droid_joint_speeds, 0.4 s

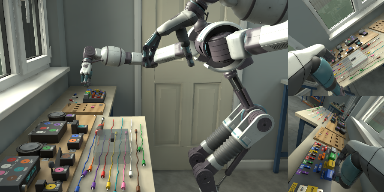R joints 93 46 -53 70 104 -81 -66, 832 -313 79, 1 7 -100, 15 99 7, 0, tips 24 47 131, 27 69 136, 9 56 78. L joints 102 131 -53 128 112 -63 3, 362 582 369, 0 0 -100, -100 0 0, 119, tips 22 14 152, 30 -130 154, 6 -130 154. Torso joints 388. Base. Camera 445 1503 487, 0 -97 -25, -100 0 0

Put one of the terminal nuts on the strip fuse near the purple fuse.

[0.04, -0.03, -0.02, -0.36, 0.08, -0.51, -0.80, 1.00, 0.000, 0.000, 0.000, 0.000, 0.000, 0.000, 0.000, 0.000, 0.000, 0.00, 0.00, 0.00, 0.00, 0.00, 0.00, 0.00, 0.00, 0.000, 0.000, 0.000, 0.000, 0.000, 0.000, 0.000, 0.000, 0.000, 0.000, 0.000, 0.000, 0.000]
